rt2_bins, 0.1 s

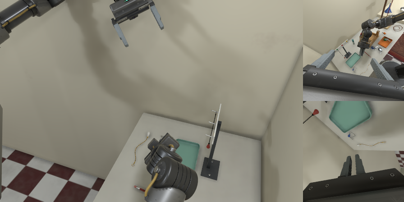R 583 -100 971, 32 73 -60, -80 -13 -59, 13. L 601 63 1308, 11 -78 -62, -93 14 -34, 110. Camera 330 -572 1616, 33 70 -64, 90 -43 0

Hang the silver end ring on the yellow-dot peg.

0 136 145 120 131 142 122 226 128 128 128 128 128 128 0
